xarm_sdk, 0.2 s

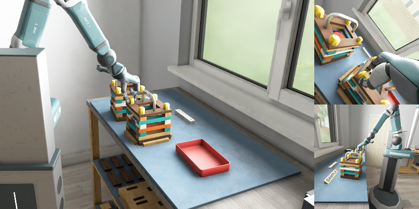R 279 -378 174, -5 -5 -100, 56 -83 1, 9, tips 16 30 125, 16 64 125, 6 44 72. Base. Camera -1079 -396 714, 92 -7 -38, -6 -100 3
arm.set_servo_cartesian([278.9, -378.3, 173.6, 179.3, 4.3, 34.1])
arm.set_gripper_position(84)
arm.move_thumb(16.0, 29.6, 124.5)
arm.move_index(15.5, 64.1, 125.2)
arm.move_middle(6.5, 44.0, 71.6)
base.move(0.0, 0.0, 0.0)

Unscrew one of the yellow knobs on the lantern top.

arm.set_servo_cartesian([280.7, -377.5, 174.4, 179.7, 19.7, 54.3])
arm.set_gripper_position(50)
arm.move_thumb(15.0, 27.6, 124.5)
arm.move_index(14.5, 67.1, 125.2)
arm.move_middle(6.4, 43.9, 73.6)
base.move(-0.2, 0.0, 0.0)
